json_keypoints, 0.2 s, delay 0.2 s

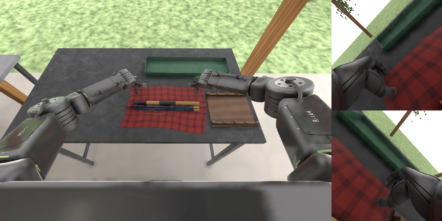R 647 -174 29, -1 0 -100, 100 0 -1, 38, tips 13 14 104, 18 64 105, 3 64 105, -10 65 102, -23 67 92. L 647 163 29, -1 0 -100, -100 0 1, 38, tips 13 -14 105, 17 -64 105, 3 -65 105, -11 -66 102, -23 -67 92. Base. Head 0 59. Camera 124 0 663, 51 0 -86, 0 -100 0
{"right": {"points": [649.0, -174.2, 148.7, 618.6, -174.1, 29.1, 676.2, -174.0, 28.4], "thumb": [12.9, 14.0, 104.1], "index": [17.6, 64.3, 105.1], "middle": [3.4, 64.2, 104.8], "ring": [-10.4, 65.2, 102.3], "little": [-23.1, 66.6, 91.9]}, "left": {"points": [648.6, 162.8, 148.6, 618.0, 163.0, 29.0, 675.9, 162.9, 28.2], "thumb": [12.7, -14.3, 104.7], "index": [17.4, -64.4, 105.3], "middle": [3.1, -65.2, 105.1], "ring": [-10.5, -65.5, 102.4], "little": [-23.2, -66.7, 91.6]}, "base": [0.0, 0.0, 0.000], "head": [-0.001, 1.030]}

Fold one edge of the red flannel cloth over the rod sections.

{"right": {"points": [647.2, -174.4, 131.9, 617.9, -174.4, 12.0, 675.9, -174.4, 11.8], "thumb": [12.6, 13.9, 104.1], "index": [17.6, 64.5, 105.1], "middle": [3.4, 63.8, 104.5], "ring": [-10.5, 65.1, 102.3]}, "left": {"points": [646.7, 163.0, 132.1, 617.5, 162.8, 12.2, 675.5, 162.7, 12.1], "thumb": [12.8, -14.6, 104.7], "index": [17.4, -64.5, 105.3], "middle": [3.0, -65.0, 105.0], "ring": [-10.6, -64.6, 102.3], "little": [-23.0, -67.1, 91.9]}, "base": [0.0, -0.1, 0.000]}
